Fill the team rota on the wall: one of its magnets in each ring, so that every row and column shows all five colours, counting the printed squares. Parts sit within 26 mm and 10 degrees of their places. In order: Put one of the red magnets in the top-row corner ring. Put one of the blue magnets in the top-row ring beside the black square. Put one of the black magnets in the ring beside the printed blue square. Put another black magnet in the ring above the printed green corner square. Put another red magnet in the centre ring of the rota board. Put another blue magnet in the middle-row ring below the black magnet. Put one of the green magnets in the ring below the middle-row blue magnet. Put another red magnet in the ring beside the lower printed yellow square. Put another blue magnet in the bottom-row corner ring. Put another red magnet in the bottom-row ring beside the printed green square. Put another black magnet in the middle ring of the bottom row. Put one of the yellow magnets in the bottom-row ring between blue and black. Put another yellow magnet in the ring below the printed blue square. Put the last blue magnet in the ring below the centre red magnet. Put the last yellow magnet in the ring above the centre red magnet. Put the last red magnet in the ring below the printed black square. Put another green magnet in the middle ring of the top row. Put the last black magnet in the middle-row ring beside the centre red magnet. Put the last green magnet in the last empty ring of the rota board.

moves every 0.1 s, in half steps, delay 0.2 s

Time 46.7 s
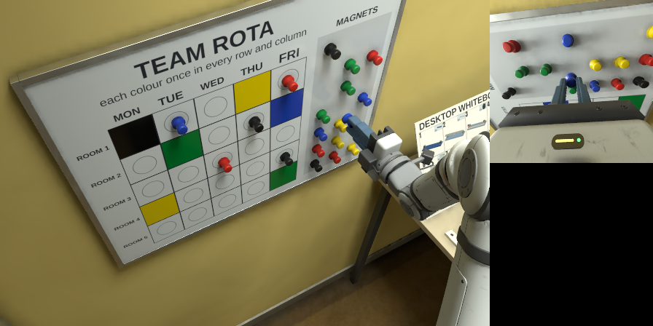C551 R550679422455500589500600500019e568599322

R414506457500500500509
R412508456
R412508456
R412508456
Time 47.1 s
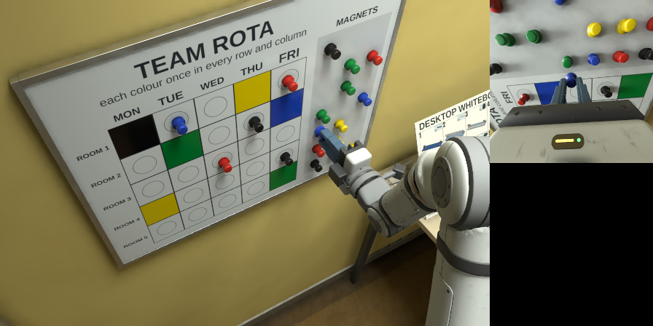C551 R529681411456500590500600500019e558597319

R415508456
R418506462
R419506480
R422506501
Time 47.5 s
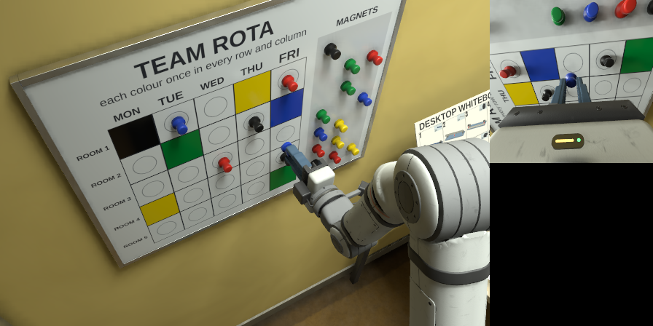C551 R511682403456500590500600500020e547596317

R447504516
R477500522
R492498518
R497500511
